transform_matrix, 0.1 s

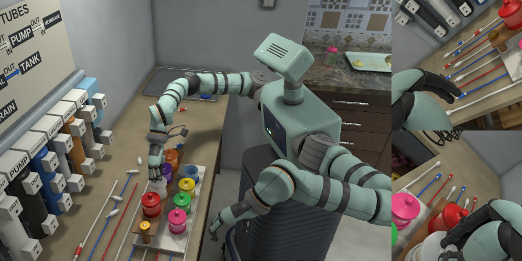R 577 116 1014, -1 7 -100, 50 86 5, 4, tips 12 26 105, 20 40 104, 5 45 103. L 437 400 1063, 0 0 -100, -100 4 0, 64, tips 13 -1 105, 20 -77 105, 5 -78 105. Base. Camera 638 846 1727, -20 -78 -59, -97 24 0
right matrix: -0.865 0.502 -0.010 0.577 0.500 0.863 0.068 0.116 0.043 0.054 -0.998 1.014; gripper: 0.004; thumb: 0.012 0.026 0.105; index: 0.020 0.040 0.104; middle: 0.005 0.045 0.103
left matrix: -0.042 -0.999 0.003 0.437 -0.999 0.042 -0.004 0.400 0.004 -0.003 -1.000 1.063; gripper: 0.064; thumb: 0.013 -0.001 0.105; index: 0.020 -0.077 0.105; middle: 0.005 -0.078 0.105
base: 0.000 0.000 0.000

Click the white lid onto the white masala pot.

right matrix: -0.865 0.501 -0.018 0.577 0.500 0.864 0.058 0.115 0.044 0.042 -0.998 0.998; gripper: 0.000; thumb: 0.014 0.045 0.098; index: 0.018 0.034 0.102; middle: 0.005 0.039 0.102
left matrix: -0.042 -0.999 0.001 0.438 -0.999 0.042 -0.003 0.400 0.003 -0.001 -1.000 1.062
